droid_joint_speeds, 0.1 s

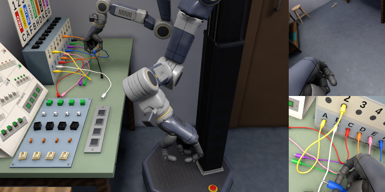R joints 69 6 -48 103 13 -85 13, 411 -295 894, -16 33 -93, 86 -42 -30, 1, tips 18 34 106, 19 56 108, 7 45 62, -10 43 56, -22 42 51. L joints 10 25 43 94 -55 -106 98, 260 537 956, 13 20 -97, 95 -29 7, 10, tips 18 -29 106, 18 -65 107, 6 -43 74, -10 -40 66, -22 -39 59. Torso joints 692. Base. Camera 445 1000 1531, -17 -79 -58, -97 23 -4

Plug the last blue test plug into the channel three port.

[-0.36, 0.30, 0.05, -0.07, -0.35, -0.05, 1.37, 1.00, 0.005, 0.015, -0.010, 0.003, -0.016, -0.006, 0.000, 0.000, 0.000, 0.000, 0.000, 0.000, 0.000, 0.000, 0.000, -0.01, -0.01, 0.00, 0.01, 0.00, -0.01, 0.00, 0.90, 0.000, 0.000, 0.000, 0.000, 0.000, 0.000, 0.000, 0.000, 0.000, 0.000, 0.000, 0.000, 0.000, 0.000, 0.000, 0.000, 0.000, 0.000, 0.00]
